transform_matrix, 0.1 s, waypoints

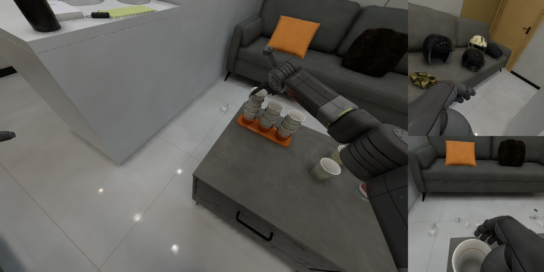R 873 -382 654, 46 24 -85, 46 -89 0, 78, tips 15 0 125, 21 93 126, 4 93 126, -13 93 121, -28 95 107. L 500 322 824, 80 22 -56, 27 -96 0, 96, tips 15 12 123, 21 -106 124, 4 -106 125, -13 -107 122, -28 -104 102. Base. Camera 328 -15 1031, 61 -15 -78, -14 -99 8
right matrix: 0.759 0.457 0.463 0.873 0.389 -0.889 0.240 -0.382 0.521 -0.002 -0.853 0.654; gripper: 0.078; thumb: 0.015 0.000 0.125; index: 0.021 0.093 0.126; middle: 0.004 0.093 0.126; ring: -0.013 0.093 0.121; little: -0.028 0.095 0.107
left matrix: 0.541 0.267 0.798 0.500 0.149 -0.964 0.221 0.322 0.828 -0.001 -0.561 0.824; gripper: 0.096; thumb: 0.015 0.012 0.123; index: 0.021 -0.106 0.124; middle: 0.004 -0.106 0.125; ring: -0.013 -0.107 0.122; little: -0.028 -0.104 0.102
base: 0.000 0.000 0.000

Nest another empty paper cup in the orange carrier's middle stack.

right matrix: 0.763 0.450 0.464 0.858 0.384 -0.893 0.235 -0.395 0.520 -0.001 -0.854 0.667; gripper: 0.080; thumb: 0.015 -0.001 0.125; index: 0.021 0.096 0.126; middle: 0.004 0.095 0.126; ring: -0.012 0.096 0.121; little: -0.028 0.096 0.106
left matrix: 0.540 0.267 0.798 0.500 0.149 -0.964 0.221 0.321 0.828 0.000 -0.560 0.825
